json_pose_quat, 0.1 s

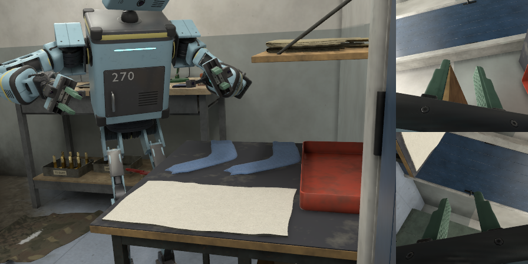R 600 -287 1017, 93 31 -20, 3 49 87, 36. L 745 113 1064, 96 -28 4, 16 39 -91, 36. Base. Camera 1715 -338 1175, -91 35 -24, 37 93 -5
{"right": {"position": [0.600, -0.287, 1.017], "rotation": [0.480, 0.294, 0.716, 0.412], "gripper": 0.036}, "left": {"position": [0.745, 0.113, 1.064], "rotation": [0.547, -0.285, 0.630, -0.472], "gripper": 0.036}, "base": [0.000, 0.000, 0.000]}

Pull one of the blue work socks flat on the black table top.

{"right": {"position": [0.612, -0.304, 0.991], "rotation": [0.421, 0.441, 0.699, 0.374]}, "left": {"position": [0.739, 0.144, 1.020], "rotation": [0.457, -0.434, 0.649, -0.426]}}
